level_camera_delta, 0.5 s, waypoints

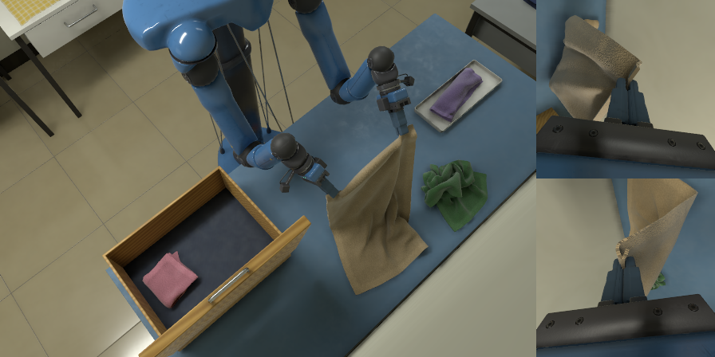R 107 1283 563, 63 69 -36, -45 70 55, 5. L 324 1209 728, 29 58 -76, 38 -80 -46, 4. Base. Camera 2425, -6 90 43, 100 7 0

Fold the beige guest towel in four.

R507376479479500483499 L507404487483500486496 B500499500
